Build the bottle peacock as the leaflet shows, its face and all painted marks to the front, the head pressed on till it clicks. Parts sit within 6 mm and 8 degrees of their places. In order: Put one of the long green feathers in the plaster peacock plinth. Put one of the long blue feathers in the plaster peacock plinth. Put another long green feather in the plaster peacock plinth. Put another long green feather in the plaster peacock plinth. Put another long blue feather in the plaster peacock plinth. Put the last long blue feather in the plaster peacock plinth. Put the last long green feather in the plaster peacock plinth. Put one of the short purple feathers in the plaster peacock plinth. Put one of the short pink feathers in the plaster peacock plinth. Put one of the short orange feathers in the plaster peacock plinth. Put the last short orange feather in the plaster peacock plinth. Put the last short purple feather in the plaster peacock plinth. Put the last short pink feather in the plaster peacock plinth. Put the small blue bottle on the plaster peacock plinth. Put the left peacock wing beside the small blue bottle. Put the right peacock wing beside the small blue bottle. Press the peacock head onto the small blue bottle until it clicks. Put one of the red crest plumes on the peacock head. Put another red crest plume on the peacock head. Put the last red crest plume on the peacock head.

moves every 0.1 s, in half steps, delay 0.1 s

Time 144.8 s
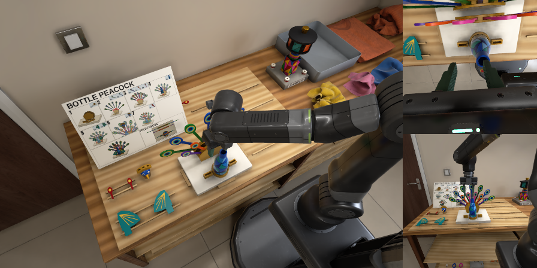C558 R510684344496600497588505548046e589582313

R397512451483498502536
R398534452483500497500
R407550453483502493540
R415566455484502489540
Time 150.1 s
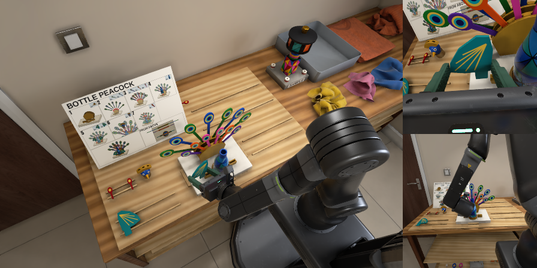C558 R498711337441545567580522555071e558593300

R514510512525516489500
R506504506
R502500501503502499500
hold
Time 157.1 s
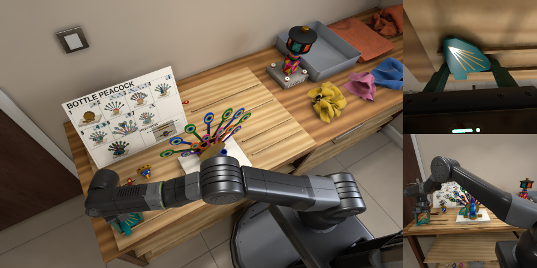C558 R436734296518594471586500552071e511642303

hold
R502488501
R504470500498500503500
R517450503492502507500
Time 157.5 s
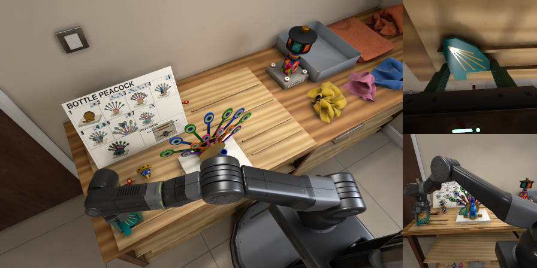C558 R436732296517594470586501552071e511642303

R542438507483504509500
R566438509478508511500
R585448511475510511500
R597462511477514512500
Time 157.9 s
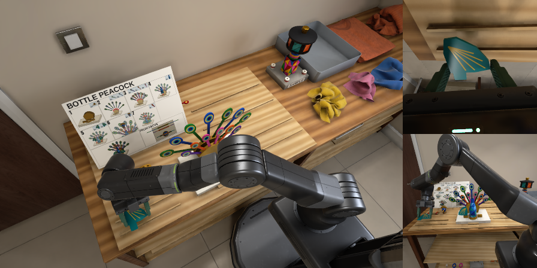C558 R446720298508590457587514547071e521626308

R603474512480516512500
R610482513484518512500
R611490514488522514500
R612496517492524514500
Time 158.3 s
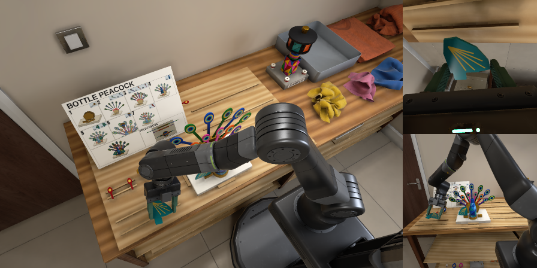C558 R469715301493583445590529532071e539606314

R611502519498526515500
R612506521506528517500
R612510526514528517500
R611512530522526517500
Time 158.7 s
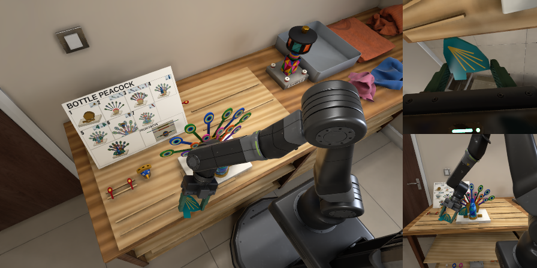C558 R493716305470581449590541513071e559592316

R610514536529526518500
R606516543538524519500
R600516551548520517500
R587514553552514513500
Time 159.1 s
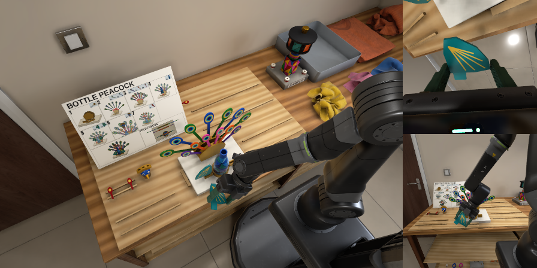C558 R517719314450584478585552508071e580584314

R567510551550508509500
R551506549546504507500
R545502555551502503500
R542500565561502497500
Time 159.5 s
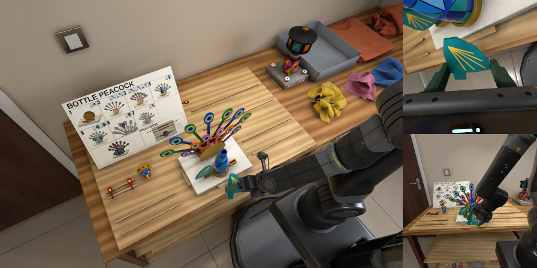C558 R532720325443582512581553523071e589582310

R534496570566500493500
R523490570567498491500
R508484571567500491500
R497478571565502490500
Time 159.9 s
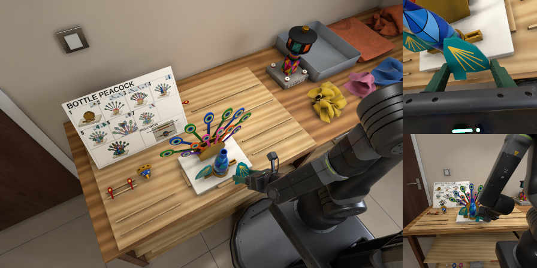C558 R539719341447569550584532545071e581584307

R490476568562506491500
R485476560558508491500
R481482547548506492500
R484490532535506494500
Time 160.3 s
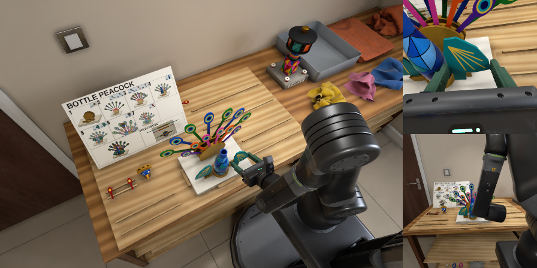C558 R537714355454544578587503549071e558593304

R492496518520504497500
hold
hold
hold
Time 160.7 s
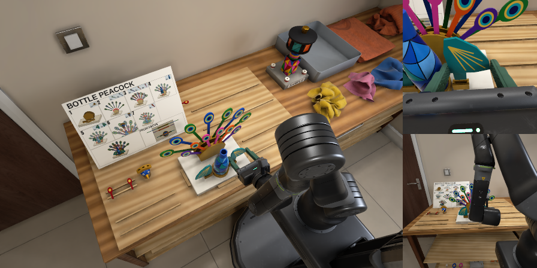C558 R535713358457534584588495547071e548599303

R500500500
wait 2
R499506502
R499512502
R499518502
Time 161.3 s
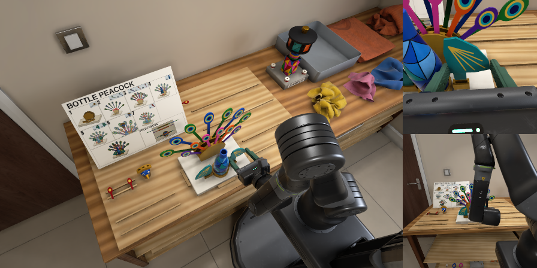C558 R535713358457534583588496547071e547600303

R500520500
R500522500
R502522501
R500518500
